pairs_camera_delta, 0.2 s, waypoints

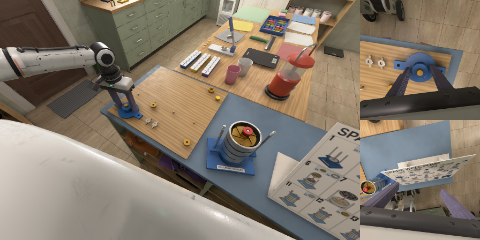R 481 59 151, 0 58 81, 62 64 -45, 128. L -251 -61 661, 0 58 81, -96 -22 16, 62. Base. Head 23 54. Camera 1358, 0 -58 -81

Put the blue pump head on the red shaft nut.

R: position x=+0 y=+0 z=+0 | L: position x=+0 y=+0 z=-1 grip=-26 | base forward=+0 left=+0 turn_left=+0.0 | head pan=-0.1 tilt=-0.1
